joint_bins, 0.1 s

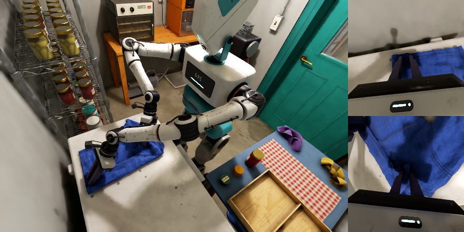R joints 98 26 -119 118 -126 47 -24, 442 -5 880, 36 34 -87, -63 -59 -50, 24. L joints 88 -4 -122 41 75 -47 60, 741 51 876, 61 7 -79, -1 -99 -10, 24. Torso joints 382. Base. Camera 634 464 1646, -42 -53 -73, -83 54 9

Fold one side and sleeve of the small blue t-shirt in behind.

134 129 129 130 140 128 121 58 133 132 130 136 129 125 130 59 128 128 128 128
